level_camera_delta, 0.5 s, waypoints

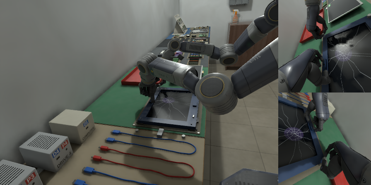R 71 420 953, 0 100 1, -91 0 -41, 2, tips 17 34 106, 20 57 108, 6 46 62, -10 43 56, -22 42 50. L 22 421 789, 1 100 -8, 8 -8 -99, 20, tips 17 -24 107, 16 -73 108, 7 -43 74, -10 -40 66, -22 -39 59. Base. Camera 444, -4 42 90, 100 10 0

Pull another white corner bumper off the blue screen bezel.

R552505528506543501498t502505498i500492495m500500500r500500500l500500500 L501500499498500500504t500500500i498492504m500500500r500500500l500500499 B500500500
